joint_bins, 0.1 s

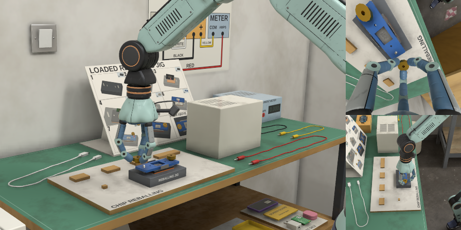R joints 0 37 86 1 50 -100, 555 3 89, 0 1 -100, -17 99 1, 21, tips 0 -18 146, 15 9 146, -17 10 146. Torso joints 287. Camera -38 959 445, 45 -87 -22, -88 -47 2

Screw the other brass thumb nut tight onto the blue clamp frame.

129 127 129 128 127 89 12 128 128 128 128 127 128 129 128 128 128
